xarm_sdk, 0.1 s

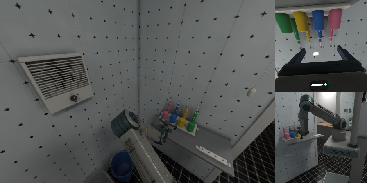R 621 -22 151, 90 -44 -1, 44 90 -1, 110. Base. Camera 13 164 734, 86 13 -48, 15 -99 0
arm.set_servo_cartesian([620.9, -22.2, 150.6, -147.0, 89.1, -173.4])
arm.set_gripper_position(847)
base.move(0.0, 0.0, 0.0)

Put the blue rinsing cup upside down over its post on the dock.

finish()
